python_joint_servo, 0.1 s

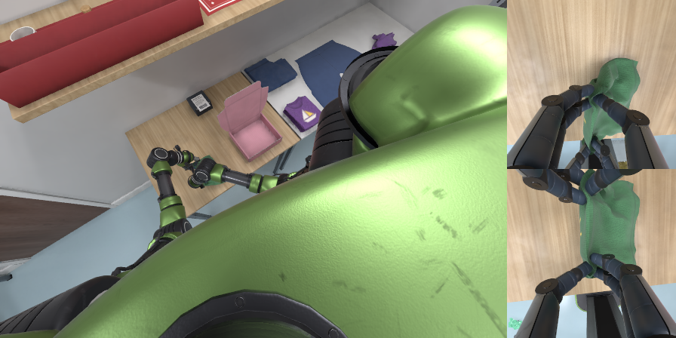R joints -39 -2 90 25 -57 116, 415 68 888, 24 -6 -97, 1 -100 6, 0, tips 0 -7 144, 12 6 148, -12 7 148. L joints -9 10 75 44 -82 89, 520 70 888, 3 -6 -100, -7 -100 6, 0, tips 0 11 145, 12 -4 147, -12 -3 148. Torso joints 793. Base. Camera 76 -29 1770, 26 -18 -95, -56 -83 0
right.servo_j([-0.689, -0.040, 1.576, 0.428, -0.997, 2.019])
right.gripper.move(0.000)
right.move_thumb(0.000, -0.007, 0.144)
right.move_index(0.012, 0.006, 0.148)
right.move_middle(-0.012, 0.007, 0.148)
left.servo_j([-0.152, 0.178, 1.312, 0.763, -1.430, 1.547])
left.gripper.move(0.000)
left.move_thumb(0.000, 0.011, 0.145)
left.move_index(0.012, -0.004, 0.147)
left.move_middle(-0.012, -0.003, 0.148)
torso.move(0.793)
base.move(0.000, 0.000, 0.000)

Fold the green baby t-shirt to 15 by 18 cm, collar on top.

right.servo_j([-0.700, -0.017, 1.524, 0.463, -0.959, 2.011])
right.move_thumb(0.000, 0.016, 0.131)
right.move_index(0.012, -0.016, 0.136)
right.move_middle(-0.012, -0.015, 0.135)
left.servo_j([-0.134, 0.186, 1.285, 0.735, -1.439, 1.534])
left.move_thumb(0.000, -0.017, 0.130)
left.move_index(0.012, 0.016, 0.136)
left.move_middle(-0.012, 0.019, 0.135)
